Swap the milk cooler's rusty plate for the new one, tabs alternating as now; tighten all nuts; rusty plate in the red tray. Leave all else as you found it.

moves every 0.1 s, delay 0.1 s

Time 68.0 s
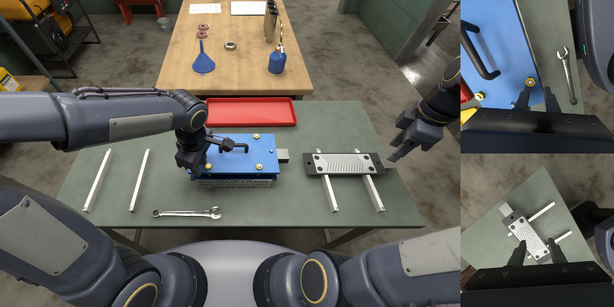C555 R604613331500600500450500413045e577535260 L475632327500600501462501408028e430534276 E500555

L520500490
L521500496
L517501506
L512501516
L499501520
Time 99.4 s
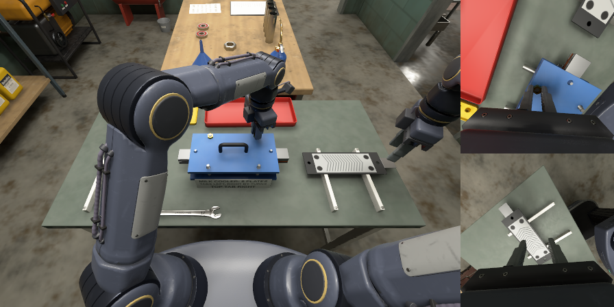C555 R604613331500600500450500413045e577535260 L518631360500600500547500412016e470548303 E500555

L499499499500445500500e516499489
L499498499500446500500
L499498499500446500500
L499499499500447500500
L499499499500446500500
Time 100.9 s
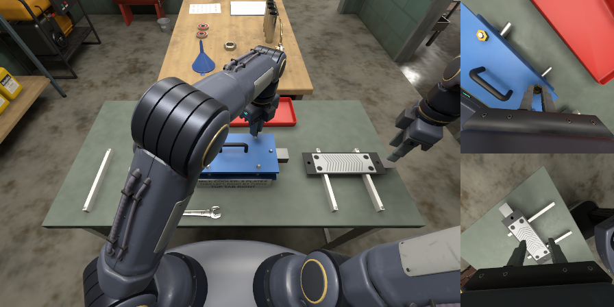C555 R604613331500600500450500413045e577535260 L516627361500600500578500562016e483547293 E500555

L449498538500545500500e471505527
L447498539500547500500e471508528
L449499538501546500500
L448499538501547500500
L449500537500547500500
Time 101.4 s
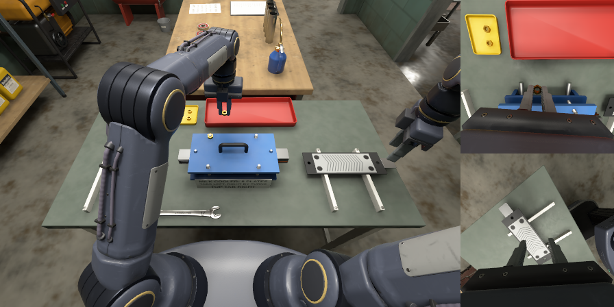C555 R604613331500600500450500413045e577535260 L490626382500600500599500484016e467550307 E500555

L449502538500548500500
L450509537501547500500
L451517536501547500500
L454526534501543501500
L457534532501539501500
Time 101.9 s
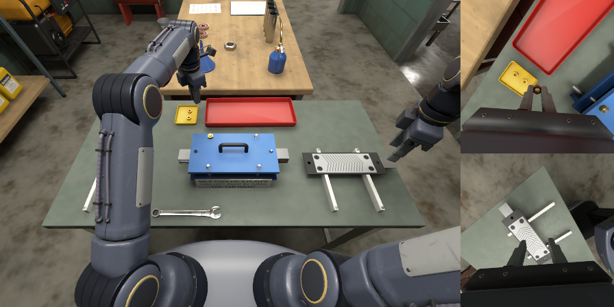C555 R604613331500600500450500413045e577535260 L463631402500600500551499414016e452564323 E500555

L461540529501537500500
L467540525501533500500
L479526515501521500500
L493508504
hold
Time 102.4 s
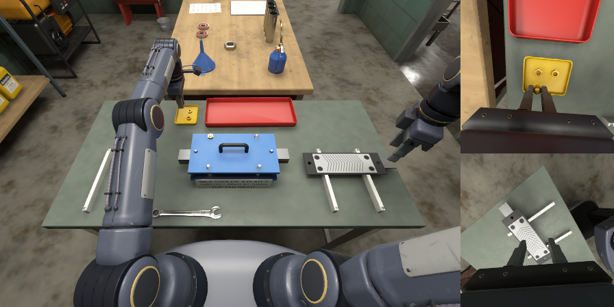C555 R604613331500600500450500413045e577535259 L447649415500600500500500400016e444589336 E500555

hold
hold
hold
hold
L501499498
hold
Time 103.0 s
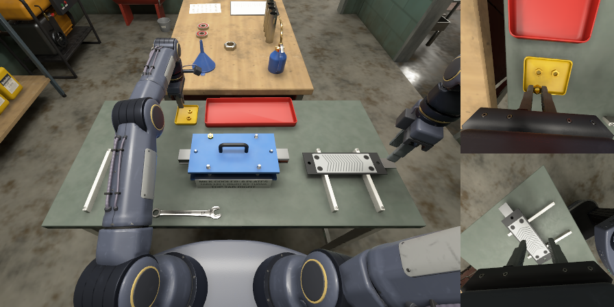C555 R604613331500600500450500413045e577535260 L447648415500600501500501400016e444588336 E500555

hold
hold
L499508499
L499516499
L499518499
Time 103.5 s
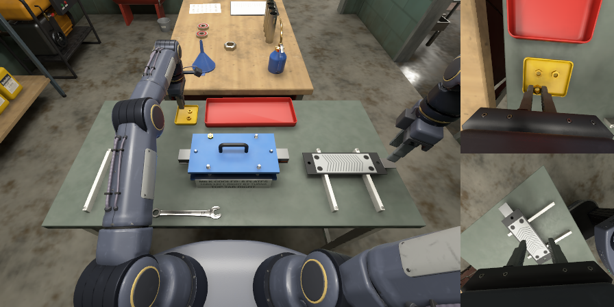C555 R604613331500600500450500413045e577535260 L447651415500600500500500400016e444588336 E500555

L500515498
L500510498500500500500
L499506499500500500510
hold
hold
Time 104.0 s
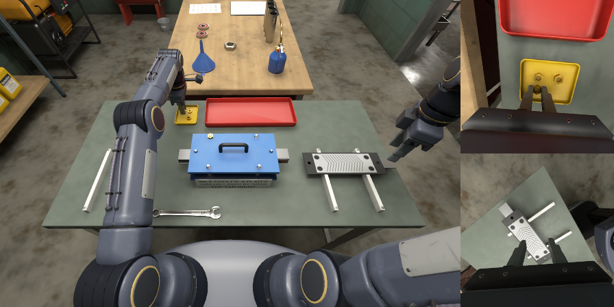C555 R604613331500600500450500413045e577535260 L447657415500600500500500400016e444590336 E500555

hold
hold
hold
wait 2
L500491498
L501480497500501500503
